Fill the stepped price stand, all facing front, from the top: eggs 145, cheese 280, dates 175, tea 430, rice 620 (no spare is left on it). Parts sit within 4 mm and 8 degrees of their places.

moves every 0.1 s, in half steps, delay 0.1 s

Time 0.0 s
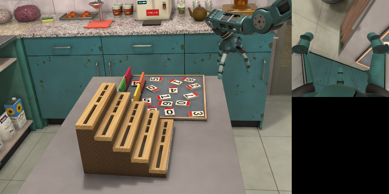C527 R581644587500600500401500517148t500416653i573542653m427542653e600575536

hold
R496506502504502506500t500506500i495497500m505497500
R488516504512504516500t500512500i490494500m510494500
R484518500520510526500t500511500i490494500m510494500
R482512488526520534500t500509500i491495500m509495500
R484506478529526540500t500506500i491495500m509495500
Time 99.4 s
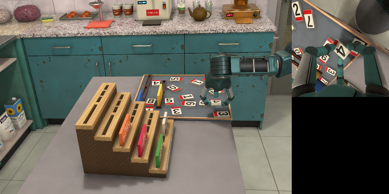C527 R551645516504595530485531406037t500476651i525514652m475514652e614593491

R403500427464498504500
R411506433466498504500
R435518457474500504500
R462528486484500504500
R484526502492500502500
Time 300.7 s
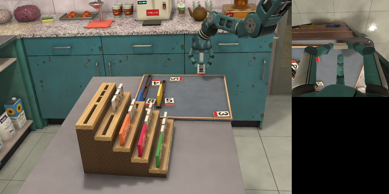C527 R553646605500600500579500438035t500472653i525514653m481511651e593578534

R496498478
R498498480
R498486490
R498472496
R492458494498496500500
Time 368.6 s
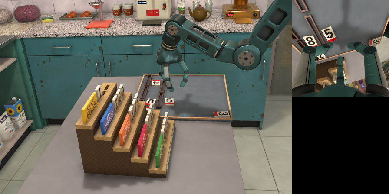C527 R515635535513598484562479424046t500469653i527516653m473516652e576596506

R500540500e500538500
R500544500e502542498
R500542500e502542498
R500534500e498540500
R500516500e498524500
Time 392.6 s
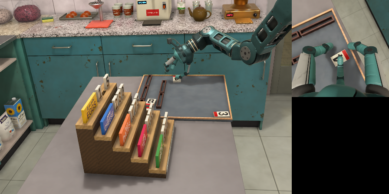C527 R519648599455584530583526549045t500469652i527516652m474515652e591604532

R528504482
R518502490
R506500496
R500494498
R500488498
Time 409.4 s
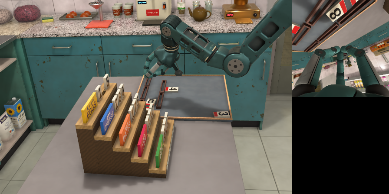C527 R489628550434571525425437478003t500490653i508505653m492505652e569603510

R457468437467562542500
R459466439464562536500
R459462439460562529500
R461460439458562525500
R461454439454562519500
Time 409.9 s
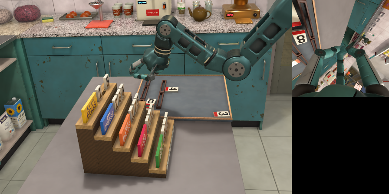C527 R477618533433559545456419540003t500490653i508505653m492505652e566603502

R461450437450564513500
R463446436448564505500
R467440436444564499500
R471432434440564489500
R473428434438562481500
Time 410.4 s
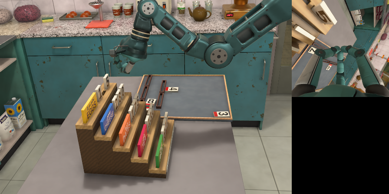C527 R468603515458578546502450587003t500490653i508505653m492505652e549589498

R469428434438562477500
R465436438436562477500
R455456439436558479500
R447474443438554483500
R457492457454542489500
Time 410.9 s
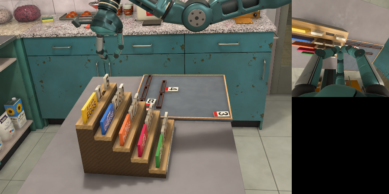C527 R458588495494600505548498587003t500490653i508505653m492505652e532558500

R472504476470528494500
R486508490
R496504498496504502500
hold
hold
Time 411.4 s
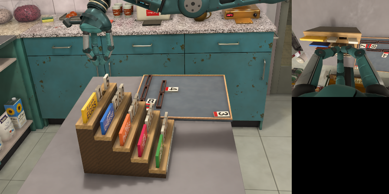C527 R453588490498599486564512576003t500490653i508505653m492505652e529548502

hold
hold
R500506500
R500518500e500516500
R500534500e500530500
R500544500e500538500
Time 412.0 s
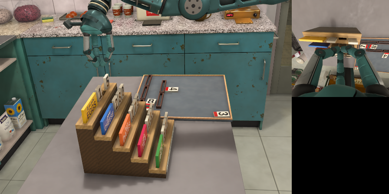C527 R453590490497599487563512576003t500490653i508505653m492505652e530551502

R500540500e500538502
R500536500e500534500
R500528500e498528500
Re498520500
hold
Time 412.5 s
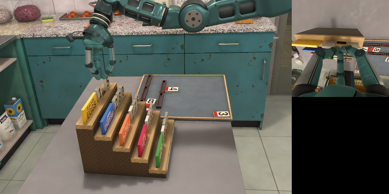C527 R453600490497599487563512576003t500490653i508505653m492505652e530560502

hold
hold
hold
hold
hold
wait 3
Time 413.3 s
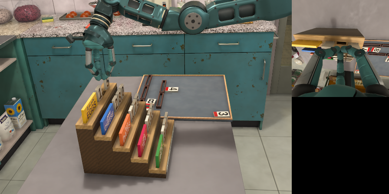C527 R453600490497599487563512576003t500490653i508505653m492505652e529561502

R500498500
R500486500e500486500
R500472500e500472500
R500458500e500460500
R502450500e500454500
R502444500e498450500
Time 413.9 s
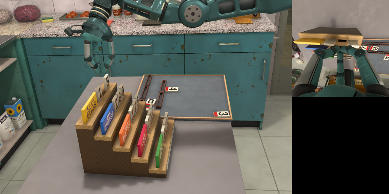C527 R453593490497599487563512576003t500490653i508505653m492505652e529556502

R500452500e500452500
R500458500e500456500
R500456500e500454500
R500456500e500454500
R500456500e500454500
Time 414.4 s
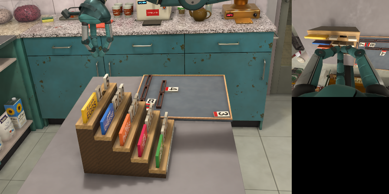C527 R453579490497599487563512576003t500490653i508505653m492505652e529543502

R500458500e500456500
R500464500e500460500
R500478500e502472500
hold
hold
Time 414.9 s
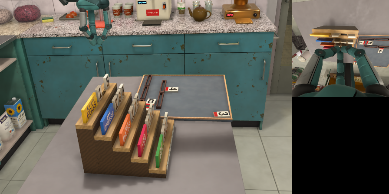C527 R453571490497599487563512576003t500490653i508505653m492505652e529532502

hold
hold
hold
R510508512500498498500t500497500i502501500m498501500
R520522528500498496500t500492500i507504500m493504500
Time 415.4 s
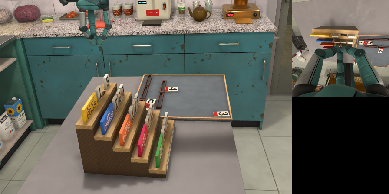C527 R454571491498599487563512577004t500490653i509505653m491505652e530532503

R533544552500496492500t500487500i512507500m488507500
R547562571498496488500t500484500i515509500m485509500
R557572581498496488500t500486500i513508500m487508500
R563574583500494490500
R565574581500494492500
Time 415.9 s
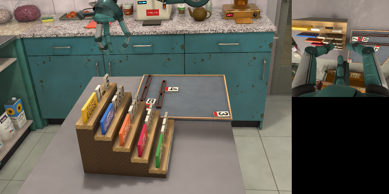C527 R465586507506599486561507579041t500471653i525514653m475514652e534542511

R565572579500496492500
R565572579502498492500
R567572581502498494500
R569572581502498496500
R569570579502500496500
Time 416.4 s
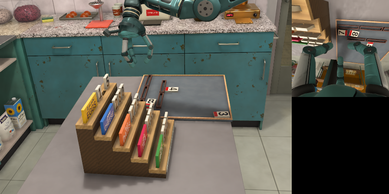C527 R484606529512598487559503581046t500469653i527516653m473516652e545557522

R571570577504500498500
R573570575504500498500
R575570575506500500500
R575568575506502502500
R577568575506502502500
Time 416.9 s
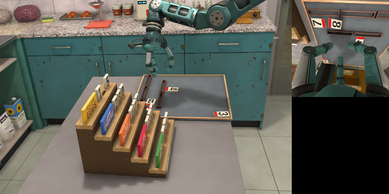C527 R504626550513599491559500581046t500469653i527516653m473516652e558568530

R577570573508502502500
R571574563510504504500
R561574551510504504500
R540558529508502504500
R518542510
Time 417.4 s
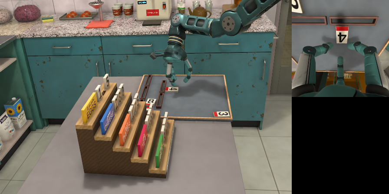C527 R523645568509600497562496579046t500469653i527516653m473516652e571575535

R504522502
R498506500502500500500
hold
hold
hold
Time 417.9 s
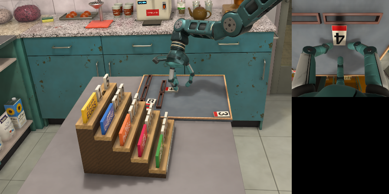C527 R524650568509600499562496579046t500469653i527516653m473516652e573576535

hold
R500508496
R500518496
R500520496
R500514498
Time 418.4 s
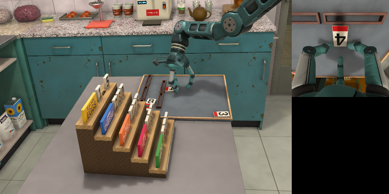C527 R524652568509600499562496579046t500469653i527516653m473516652e573576535

R500510500
Rt500504500i497498500m502499500
R500508500t500506500i496498500m504498500
Ri496497500
R502510502t500501500i499500500m504498500
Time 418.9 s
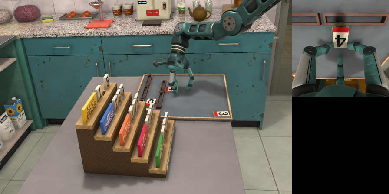C527 R524653567508600499562496579041t500471653i525515653m475514652e572575536

R502510502t500503499i497498499m502499499
Rt500505498i495497498m504498498
R502508500
R502500500i495497498
R502494500t500505499
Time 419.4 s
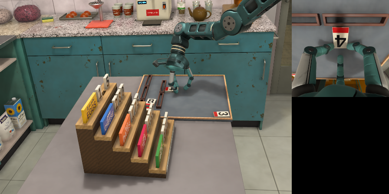C527 R524653568508600499562496579036t500472652i524514652m480512651e572575536

R502486500
R502478500
R502480498
R500486500
R498492500
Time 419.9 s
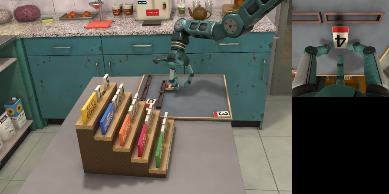C527 R524649567509600499562496579036t500473653i525514652m480511650e573577534

hold
R500500500
hold
hold
hold
R498498494504488502500
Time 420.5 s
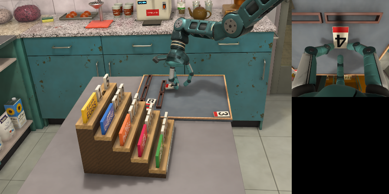C527 R524649568509600499562496579036t500473653i525514652m480511650e573577534

R496494486510472506500
R494492474518450510500
R494490464526432512500
R493492456532420514500
R491496454534418514500
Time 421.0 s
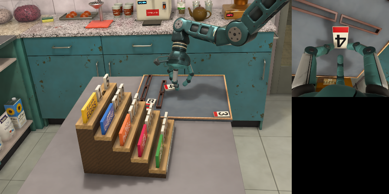C527 R523647563499599514531487594036t500473653i525514652m480511650e576584526

R491500452534416512500
R493498452534416512500
R495496452532416512500
R495494452532416510500
R497492450532414506500
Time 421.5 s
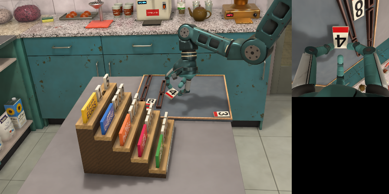C527 R520646550467589531460457581036t500473653i525514652m480511650e586594509

R497490448530412502500
R499490448526412496500
R501490448524412490500
R503492448524414486500
R505496448524414480500
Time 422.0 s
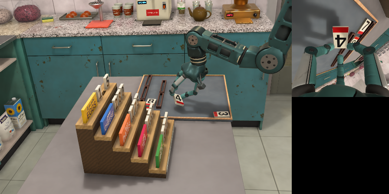C527 R519643536445582516419443512036t500473653i525514652m480511650e594598500

R505500446522414474500
R505502444520416470500
R505502444520418466500
R505504444520418464500
R507504442520418464500
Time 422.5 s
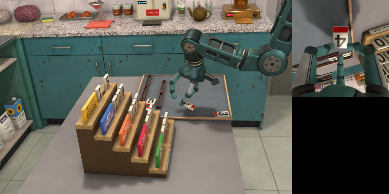C527 R521643520464593496429469437036t500473653i525514652m480511650e592598496

R507508444520420464500
R507520452516432470500
R508534464512446476500
R506534480506470486500
R504528494502490496500
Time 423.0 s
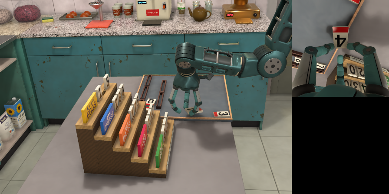C527 R523648507496600499481498402036t500473653i525514652m480511650e588597490

R502522500i494498498
R500516500i494498498
R500512500i494498498
R500512500i494498499
Ri494498499
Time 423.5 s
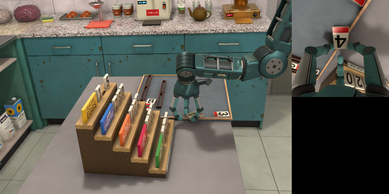C527 R524653506498600500486499401036t500473653i525514652m480511650e588597490

R500502500i494498499
R500490500i494498499
R500474498498496500500i494498498
R498462488490476506500i494498498
R498460474482452510500i494498498
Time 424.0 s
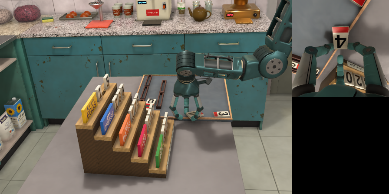C527 R524651506498600499487499401036t500473653i525514653m480511650e588597490

R502472464476430514500i494498498
R505486458472416518500i494498498
R507494454472412522500i494498498
R507502458476416524500i494498498
R506518474482436520500i494498498
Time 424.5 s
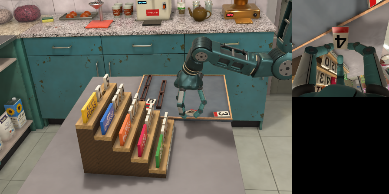C527 R524645495494596474552480417036t500473653i525514652m480511650e601600491

R506530492490460514500i494498498
R506530502496480508500i494499498
R504522508i494499498
R504508510504500500500i494499498
R502494508510500498500i493499498
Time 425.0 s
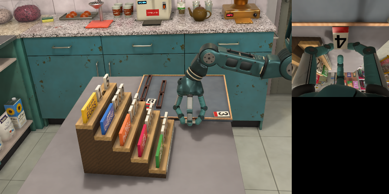C527 R526650492494593463579482442036t500473653i525514652m480511650e608600491

R502484508516500496500i494499498
R502480512522500496500i494499498
R502482518524500496500i494499498
R502486520526500496500i493499498
R504492522526500496500i494499499
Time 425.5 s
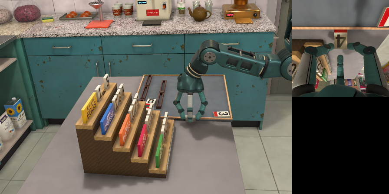C527 R526647496497598479579489439036t500473653i525514652m480511650e607600491

R504496522524500496500i494499499
R504500520520500496500i493499499
R502504516514500498500t500503499i495499499
R502504510508500498500t500501500i498500500
Rt500499500i501500500
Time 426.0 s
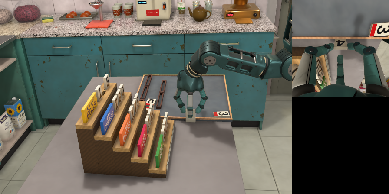C527 R527646502499600499579500438036t500473653i525514653m480511650e606600491

Rt500499500i501501500m499501500
Rt500498500i502501500m498501500
R500500500t500498499i502501499m497502500
Rt500496499i503502499m496502500
Rt500496500i502501500m496503501
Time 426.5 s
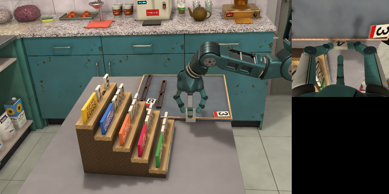C527 R527646503500600500579500438042t500470652i527516652m478513650e606600491

Rm495503501
Rt500499500m496502501
Rm497502501
hold
hold
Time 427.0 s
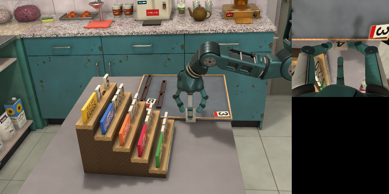C527 R527646503500600500579500438049t500466652i529517653m473516652e606600491

hold
hold
hold
R500486500
R500472500t500502500i497499500m502499500
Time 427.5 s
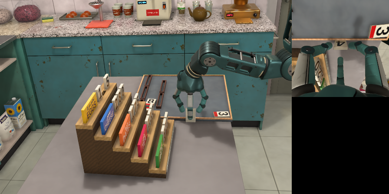C527 R528646503500600500579500438050t500466652i529517653m472516652e606600491

R498460500496506502500t500508500i493496500m506496500
R498454500490516506500t500501500i498499500m501499500
R498460502474538510500t500504499i495497498m505497499
R500474502460560511500t500503500i497498500m503498500
R500486502452570513500i496498500
